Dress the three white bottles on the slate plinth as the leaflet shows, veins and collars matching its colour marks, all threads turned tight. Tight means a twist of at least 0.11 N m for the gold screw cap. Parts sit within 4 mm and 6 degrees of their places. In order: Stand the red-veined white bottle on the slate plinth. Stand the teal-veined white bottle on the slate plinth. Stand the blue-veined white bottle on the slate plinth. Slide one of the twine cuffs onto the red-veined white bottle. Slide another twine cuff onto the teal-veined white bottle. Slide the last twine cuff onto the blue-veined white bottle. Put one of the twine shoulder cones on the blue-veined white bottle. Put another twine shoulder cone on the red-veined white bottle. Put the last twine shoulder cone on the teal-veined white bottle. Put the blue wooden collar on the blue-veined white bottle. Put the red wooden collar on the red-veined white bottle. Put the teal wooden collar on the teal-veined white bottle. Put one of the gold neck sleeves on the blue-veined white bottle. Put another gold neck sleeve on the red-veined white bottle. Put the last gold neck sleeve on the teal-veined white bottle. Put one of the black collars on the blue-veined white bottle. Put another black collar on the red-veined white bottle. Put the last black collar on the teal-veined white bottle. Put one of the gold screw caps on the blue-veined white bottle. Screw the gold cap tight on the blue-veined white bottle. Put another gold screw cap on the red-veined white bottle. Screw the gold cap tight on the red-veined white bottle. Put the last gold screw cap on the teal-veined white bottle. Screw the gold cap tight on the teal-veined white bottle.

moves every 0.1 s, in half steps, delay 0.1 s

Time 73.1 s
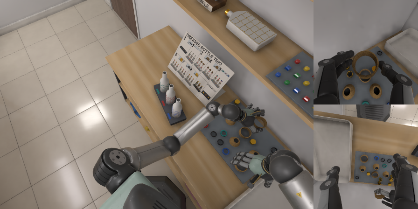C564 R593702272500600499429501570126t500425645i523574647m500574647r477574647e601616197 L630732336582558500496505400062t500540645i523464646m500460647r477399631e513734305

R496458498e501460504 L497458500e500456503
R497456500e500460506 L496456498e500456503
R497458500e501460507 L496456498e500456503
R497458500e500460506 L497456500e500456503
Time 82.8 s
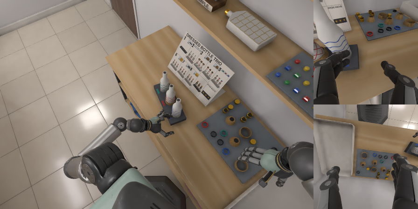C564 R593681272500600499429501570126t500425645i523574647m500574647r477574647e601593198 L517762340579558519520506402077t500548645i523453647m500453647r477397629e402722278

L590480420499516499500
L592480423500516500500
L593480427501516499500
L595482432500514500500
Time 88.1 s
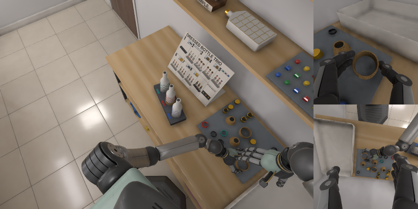C564 R593681272500600499429501570126t500425645i523574647m500574647r477574647e601593198 L615775288577557471462505408060t500539645i523466647m500461647r477410638e485733291

L456416547500486500500t500499500r500494496e467508514
L441422566500486500500r500496497
L430432578500488500500r500497497
L427438584500490500500t500499500
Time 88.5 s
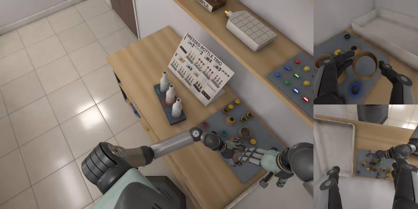C564 R593681271500600499429501570126t500425645i523574647m500574647r477574647e601593198 L607757298579557479471505404060t500539645i523465647m500461647r477403634e478735293

L426444585500490500500
L424446589500490500500r500495495
L424450586500492500500
L424450589500492500500e444472585
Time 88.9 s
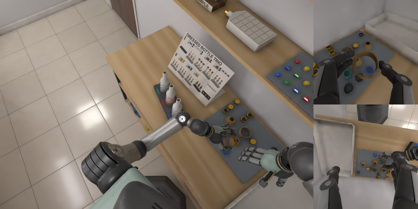C564 R593681272500600499429501570126t500425645i523574647m500574647r477574647e601593198 L591745316581557486479506402060t500540645i523465647m500461647r477404635e470735301

L423452591500492500500e426456606
L421454589499494501500e421450598
L420454590497494500500t500499500e423446582
L421456589500492500500e419440572
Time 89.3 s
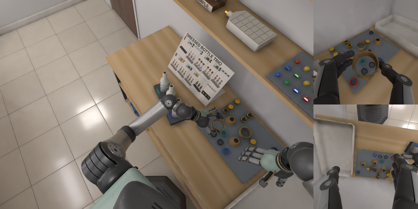C564 R593681272500600499429501570126t500425645i523574647m500574647r477574647e601593198 L574734336581557491485506401060t500540645i523465647m500461647r477404635e455727319

L423456588500492500500e427444557
L423458588500492500500e429442547
L421460589500492500500e430440541
L423462588500492500500e442448528
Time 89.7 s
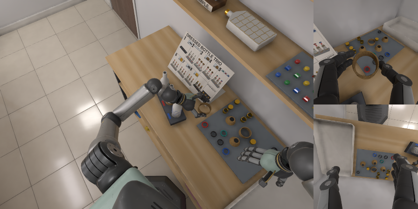C564 R593681272500600499429501570126t500425645i523574647m500574647r477574647e601593198 L557725356582557496491505401061t500540645i523465647m500461647r477404635e437714332

L421464589500492500500
L420466590500492500500
L420470588500492500500e449444518
L421472589500492500500e449438518
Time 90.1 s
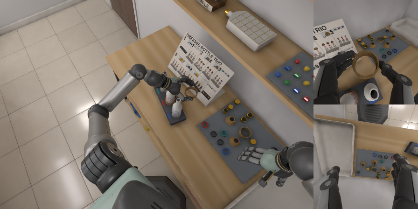C564 R593681272500600499429501570126t500425645i523574647m500574647r477574647e601593198 L539717377582557501497505400061t500540645i523465647m500461647r477404635e425703337

L420472590500490500500e462446515
L420478590500488500500
L421488589500488500500
L426502582500486500500
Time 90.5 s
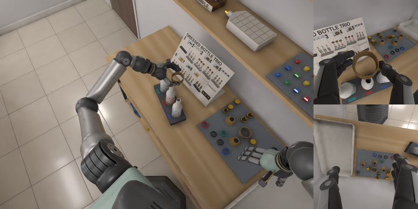C564 R593681272500600499429501570126t500425645i523574647m500574647r477574647e601593198 L522712397582557507505505400061t500540645i523465647m500461647r477404635e416692340

L440518567500486500500
L458534546500486500500
L477540523501490501500
L491538505501494501500
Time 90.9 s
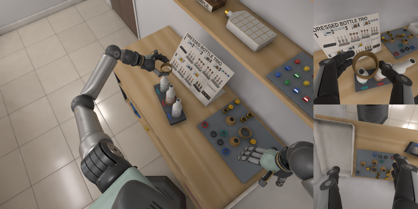C564 R593681272500600499429501570126t500425645i523574647m500574647r477574647e602593198 L508716413581557515515505401061t500540645i523465647m500461647r477404635e413688340

L499522499500496500500
hold
hold
L499498496
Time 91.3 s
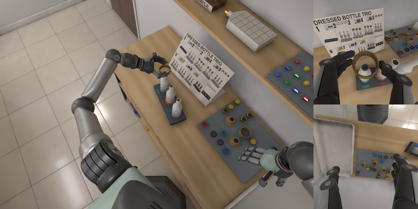C564 R593681272500600499429501570126t500425645i523574647m500574647r477574647e602593198 L507722414580557517518505402061t500540645i523465647m500461647r477404635e413691338

L499500496
L500512497
L501528499503500500500
L501550499
L500568500
